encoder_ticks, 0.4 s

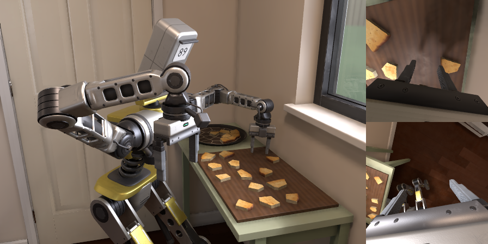R joints -12 125 35 98 -52 102 -145, 357 -345 317, 0 0 -100, -13 -99 0, 110. L joints 96 94 -97 115 -87 90 133, 315 426 63, -4 -6 -100, 92 38 -6, 55. Torso joints 277. Base. Camera 729 -940 650, -49 82 -31, 86 51 -2
1914,3471,2449,3168,1457,3210,393,110,3137,3123,942,3353,1062,3070,3560,55,277,0,0,2048

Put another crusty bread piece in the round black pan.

1914,3471,2449,3167,1457,3210,392,110,3109,2879,961,3310,1059,3040,3735,55,277,0,0,2048
